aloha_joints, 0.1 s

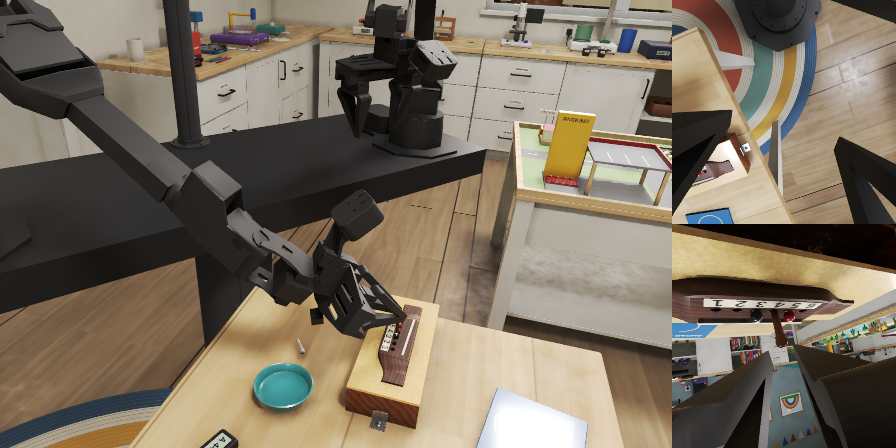R joints 34 47 78 89 29 -112, 542 -20 845, 31 80 -51, -94 33 -6, 15. L joints 52 25 64 3 94 53, 342 96 1009, -7 1 -100, -2 100 2, 66. Camera 890 -382 1228, -71 53 -47, 58 81 4
[0.902, 0.432, 1.125, 0.051, 1.642, 0.929, 1.00, 0.599, 0.825, 1.354, 1.548, 0.510, -1.949, 0.23]

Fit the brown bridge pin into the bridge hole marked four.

[0.902, 0.432, 1.125, 0.051, 1.642, 0.929, 1.00, 0.601, 0.821, 1.351, 1.551, 0.511, -1.958, 0.00]
